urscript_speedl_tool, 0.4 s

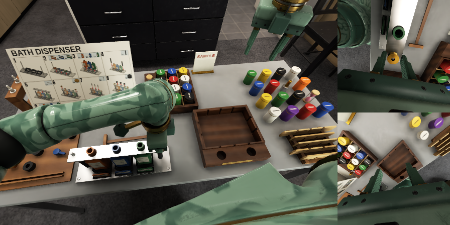R 265 276 402, -1 100 1, 92 1 -39, 59. L -31 452 198, 0 100 0, -8 0 100, 35. Base. Head -22 55. Camera 586, 0 82 57, 100 0 0

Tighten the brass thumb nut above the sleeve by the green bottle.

speedl(in_tool([0.000, 0.000, 0.000, 0.00, 0.00, 0.00]), a=5) # right
rq_move(118) # right
speedl(in_tool([0.000, 0.000, -0.003, -0.02, 0.00, -0.62]), a=5) # left
rq_move(173) # left
set_base([0.000, 0.000, 0.000])
set_head([0.00, 0.00])
